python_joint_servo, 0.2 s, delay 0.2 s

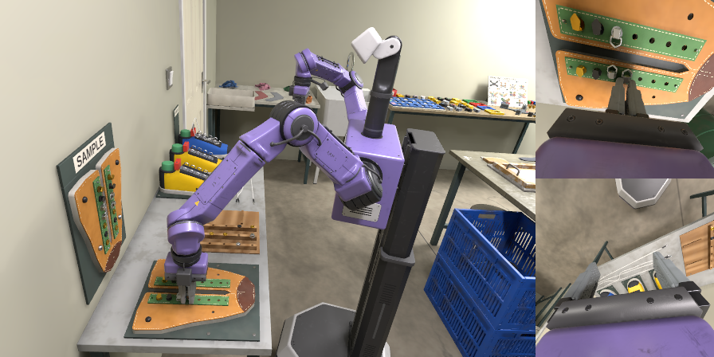R joints 155 62 68 122 3 -133 109, 326 -224 318, 0 0 -100, 0 100 0, 94. L joints 142 21 -32 94 22 -51 76, 441 535 41, 0 0 -100, -96 -28 0, 9. Torso joints 718. Base. Camera 141 1113 707, 19 -87 -45, -97 -25 8
right.servo_j([2.699, 1.080, 1.183, 2.130, 0.047, -2.322, 1.906])
right.gripper.move(0.094)
left.servo_j([2.473, 0.363, -0.565, 1.639, 0.376, -0.890, 1.335])
left.gripper.move(0.009)
torso.move(0.718)
base.move(0.000, 0.000, 0.000)

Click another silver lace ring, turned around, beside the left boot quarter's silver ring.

left.servo_j([2.455, 0.373, -0.558, 1.637, 0.373, -0.868, 1.324])
left.gripper.move(0.000)
